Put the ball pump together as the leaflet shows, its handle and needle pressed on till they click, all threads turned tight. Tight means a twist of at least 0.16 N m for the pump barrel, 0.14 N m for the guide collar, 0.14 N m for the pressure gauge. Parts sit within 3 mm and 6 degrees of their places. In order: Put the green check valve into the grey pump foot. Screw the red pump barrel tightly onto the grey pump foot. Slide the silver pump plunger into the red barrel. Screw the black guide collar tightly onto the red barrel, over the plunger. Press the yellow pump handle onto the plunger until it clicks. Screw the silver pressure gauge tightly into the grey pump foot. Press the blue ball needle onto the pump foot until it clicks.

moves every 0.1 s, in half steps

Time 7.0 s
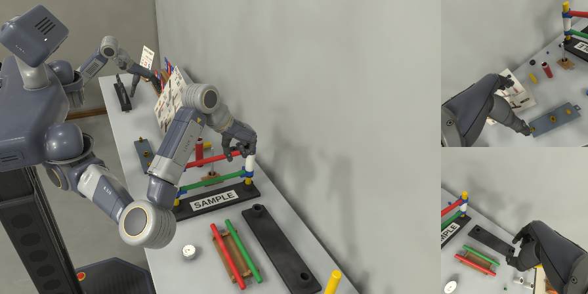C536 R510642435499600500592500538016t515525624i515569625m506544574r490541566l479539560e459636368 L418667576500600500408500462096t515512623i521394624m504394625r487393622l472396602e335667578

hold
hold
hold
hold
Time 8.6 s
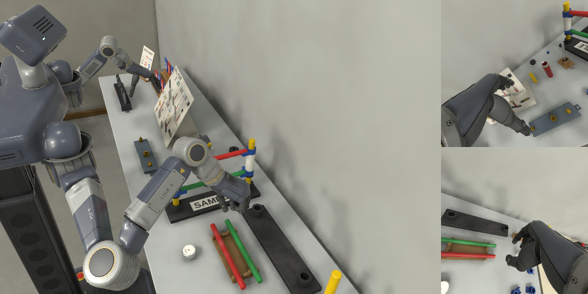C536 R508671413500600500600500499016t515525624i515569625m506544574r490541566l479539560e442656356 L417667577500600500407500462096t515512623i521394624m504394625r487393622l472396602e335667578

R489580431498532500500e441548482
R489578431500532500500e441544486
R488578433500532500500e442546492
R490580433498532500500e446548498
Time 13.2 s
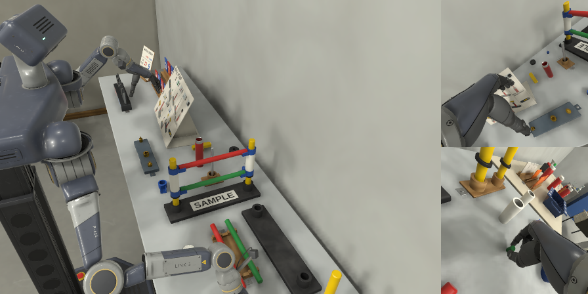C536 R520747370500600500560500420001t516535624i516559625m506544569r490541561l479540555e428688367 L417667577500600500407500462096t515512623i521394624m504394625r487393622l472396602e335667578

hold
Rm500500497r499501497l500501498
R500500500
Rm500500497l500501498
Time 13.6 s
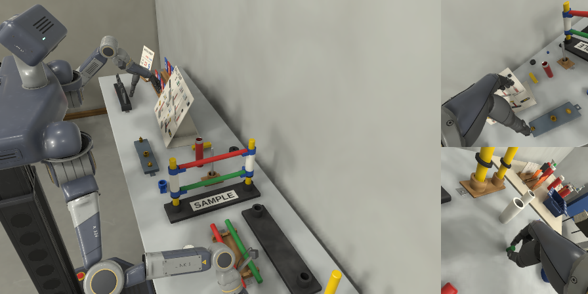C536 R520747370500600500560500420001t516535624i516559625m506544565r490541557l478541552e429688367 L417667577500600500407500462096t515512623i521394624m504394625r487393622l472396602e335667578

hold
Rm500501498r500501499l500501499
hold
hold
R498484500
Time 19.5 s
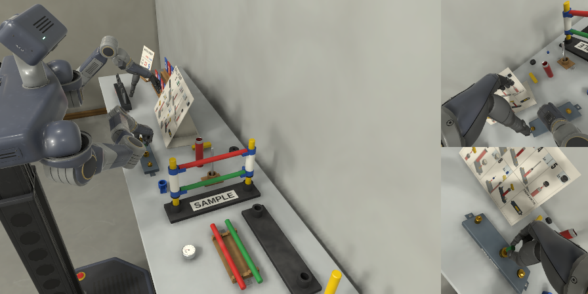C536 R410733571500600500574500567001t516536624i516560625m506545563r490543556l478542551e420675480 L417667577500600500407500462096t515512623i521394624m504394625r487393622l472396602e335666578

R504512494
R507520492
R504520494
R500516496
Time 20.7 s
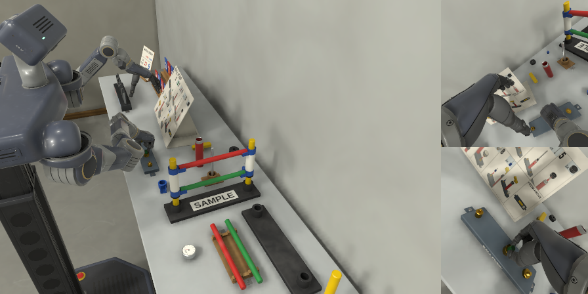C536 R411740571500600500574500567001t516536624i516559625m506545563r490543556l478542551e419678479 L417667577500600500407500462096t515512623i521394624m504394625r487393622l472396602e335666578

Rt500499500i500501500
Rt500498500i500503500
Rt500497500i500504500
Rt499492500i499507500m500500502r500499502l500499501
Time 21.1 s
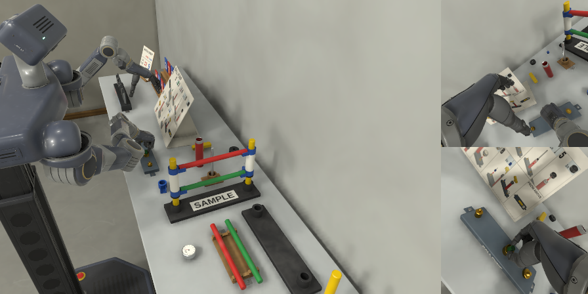C536 R412741571500600500574500567005t516533624i517562625m506545563r490543556l478542551e419678479 L417667577500600500407500462096t515512623i521394624m504394625r487393622l472396602e335666578

Rt499490500i499507500m500499506l500498504
Rm500498507r500498506l501497504
Rt499497500m500499507r500499504l501499505
Rm500499504
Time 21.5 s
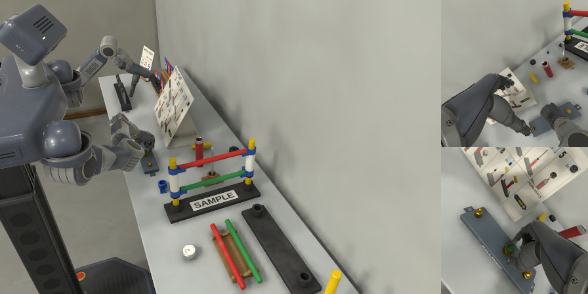C536 R412741571500600500574500567017t515523624i516569625m506543570r490541561l478539556e419678479 L417667577500600500407500462096t515512623i521394624m504394625r487393622l472396602e335666578

Rt500501500m500500502r500500502l500500503
Ri499500500m500500502r500500502
Rr500500502l500500502
Rm500501502r500500502
Rr500500502
hold
Rr500499501
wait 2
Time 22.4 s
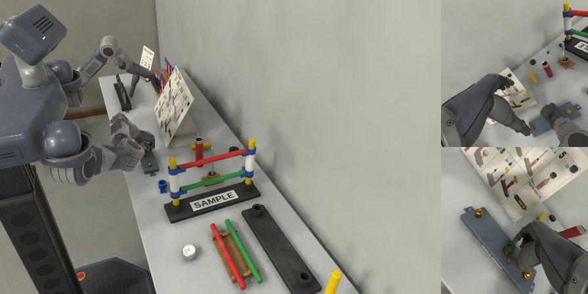C536 R412741571500600500574500567017t515524624i515570625m506544574r490540566l478539559e419678479 L417667577500600500407500462096t515512623i521394624m504394625r487393622l472396602e335666578

hold
R500498496
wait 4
Li501500500r500507501l500501501
Li502500500m501500500r500533498l502518507
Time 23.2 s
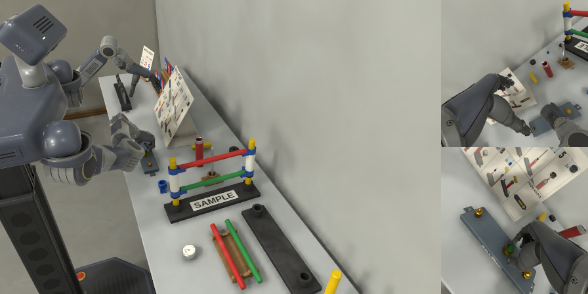C536 R412741571500600500574500567017t515524624i515570625m506544574r490540566l478539559e419678479 L417667577500600500407500462096t515512623i522395624m504394625r488398622l472397603e335666578

Lm502500500r502561474l505549500
Li502500500r502554453l507562474
Lr504529453l505542454
Ll503515462
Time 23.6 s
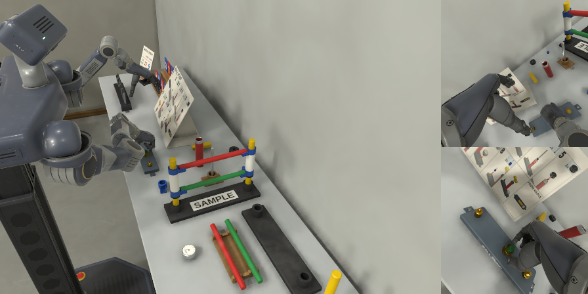C536 R412741571500600500574500567017t515524624i515570625m506544574r490540566l478539559e419678479 L417667577500600500407500462096t515512623i524395624m506394625r490460578l478462580e335666578

Lr500501491l500499482
Ll500499494
R498490496 Lr500499496l501499496
R498472496
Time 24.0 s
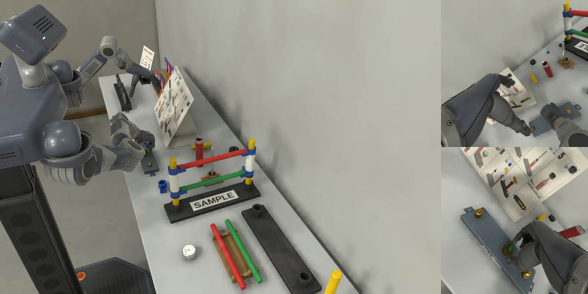C536 R412739570500600500574500567017t515524624i515570625m506544574r490540566l478539559e419678479 L417667577500600500407500462096t515512623i524395624m506394625r490460568l479461560e335666578

R505450492 Lr500500498
R513430483e539490493 Lr500500499
R524420470e553490485
R533414460
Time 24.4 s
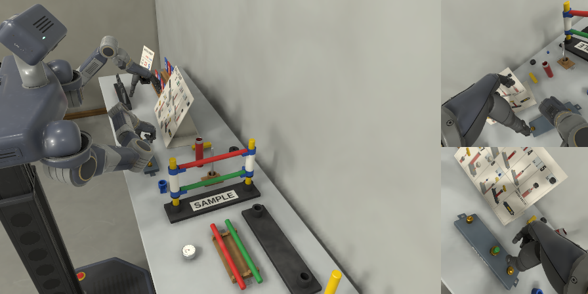C536 R415724566500600500574500567017t515524624i515570625m506544574r490540566l478539559e427676476 L417667577500600500407500462096t515512623i524395624m506394625r490460566l479461559e335666578

R537410456
R541412455
R543416451
R548420447
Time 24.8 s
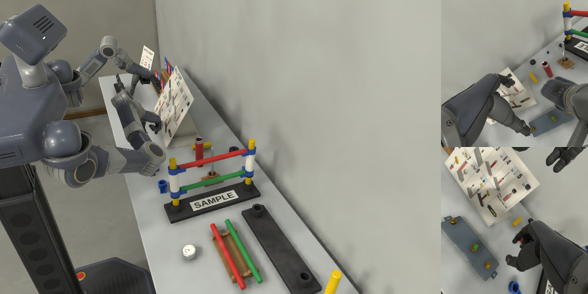C536 R425705556500600500574500567017t515524624i515570625m506544574r490540566l478539559e439675471 L417667577500600500407500462096t515512623i524395624m506394625r490460566l479461559e335666578

R552424443e552486471
R554428439e550484469
R556432438e546488465
R558436436e545490463
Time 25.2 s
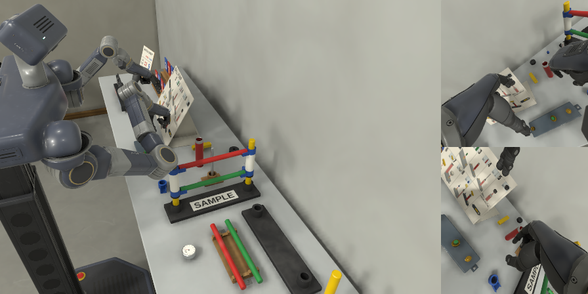C536 R437690543500600500574500567017t515524624i515570625m506544574r490540566l478539559e450673464 L417667577500600500407500462096t515512623i524395624m506394625r490460566l479461559e335666578

R561444432e543492459
R563448430e541492455
R565452430e539494450 L506502494
R565458428e535496448 L523512489500504500500
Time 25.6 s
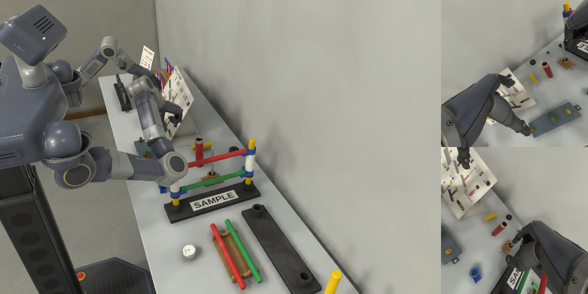C536 R451679528500600500574500567017t515524624i515570625m506544574r490540566l478539559e459672453 L419668577500600500407500462096t515512623i524395624m506394625r490460566l479461559e336667578

R567462426e532498444 L543524485500506500500
R569466424e530498440 L567536480500508500500
R567472422e526500438 L584544475502510500500
R567476422e522502437 L590546472502512500500
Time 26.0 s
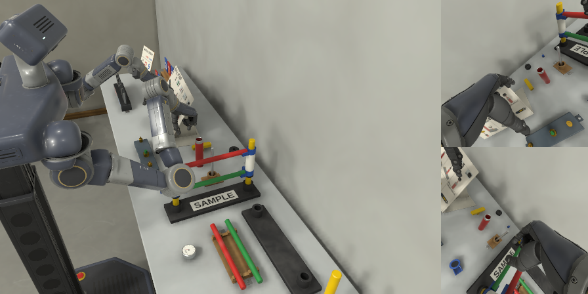C536 R465673514500600500574500567017t515524624i515570625m506544574r490540566l478539559e465672440 L432675573499600500405499468096t515512623i524395624m506394625r490460566l479461559e345668581

R569478422500504500500e525492429 L590544470500512498500
R569480420500510500500e530476416 L590544470500512498500
R568484418500514500500e531462402 L592546472500510498500t500493501i500511501m500508500
R566488418500514500500e521466401 L592548472500510498500t500488501i500515501m500512500
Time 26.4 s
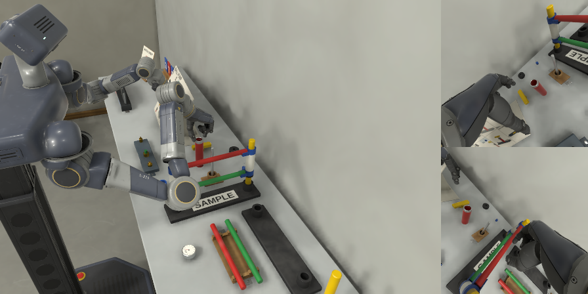C536 R480669497500600500578500562017t515524624i515570625m506544574r490540566l478539559e471667422 L452686567499600499403499476096t515510624i524398625m506396625r490460566l479461559e361671582

R566492416500514500500e505486418 L590550472502512498500t500488501i500513500m500512500
R566494416500514500500e494502431 L588554474502512498500t500488500i500511500m500512500
R566494416500514500500e490506439 L576558477500510498500t500487500i500505500m500512500
R564496416500514500500e486508443 L553560483500508498500t500494500i500505500m500510500
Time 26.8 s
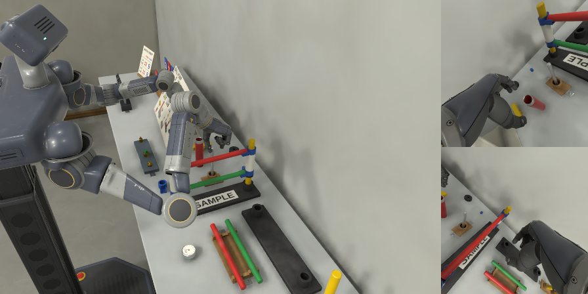C536 R497667477500600500585500552017t515524624i515570625m506544574r490540566l478539559e471666405 L473700562499600500401499486062t515492624i524414625m506415625r490460566l479461559e375673580

R560500414500514500500e484510445 L531556490500506498500t500495500i500504500m500505500
R558502412500514500500e481508447 L512546497t500497500i500502500
R552500411500514498500 L500532498t501482499i499508500m500507499r500499498l500500499
R546500413500514498500 L498514500t500498500i500501500m500502500r500499500l500500501
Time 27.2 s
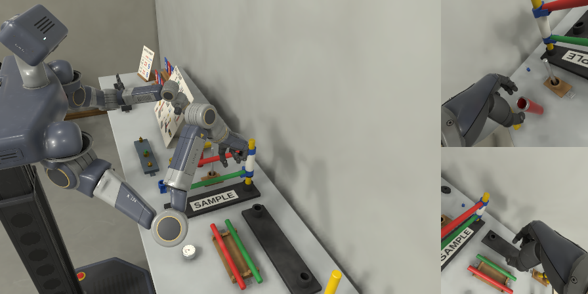C536 R510668457500600500590500543017t515524624i515570625m506544574r490540566l478539559e467668393 L475709561500600500401500488045t516481624i523421625m506421625r490460565l479461559e376677577

R537500422498512500500 L498502500m500499500l500500501
R524498441498508500500 Lr500500501
R510498463500506500500 Li500499500
hold
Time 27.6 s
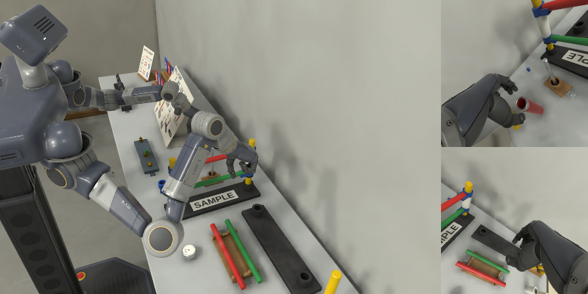C536 R515668446499600500593500537017t515524624i515570625m506544574r490540566l478539559e463670387 L476709561500600500401500487054t515487624i524419625m506418625r490459566l479461560e376678577

hold
hold
hold
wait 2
R496498500
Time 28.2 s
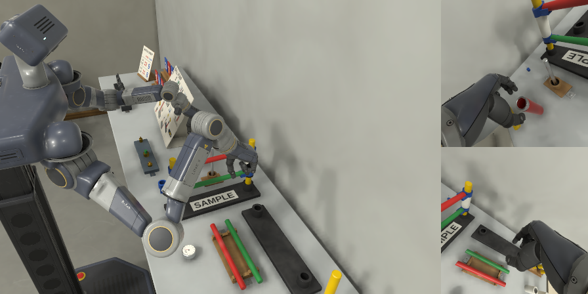C536 R515668446499600500593500537017t515524624i515570625m506544574r490540566l478539559e463670387 L476709561500600500401500487054t515487624i524419625m506418625r490459566l479461560e376678577

hold
hold
L500512498
L502526498
R498500500 L500534498
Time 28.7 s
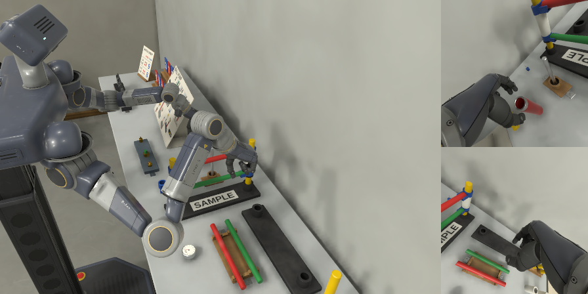C536 R514668446500600500593500537017t515524624i515570625m506544574r490540566l478539559e463670387 L476712561500600500401500487054t515487624i524419625m506418625r490459566l479461560e376679576

L498536498
L498534500
L498528500
L498516500
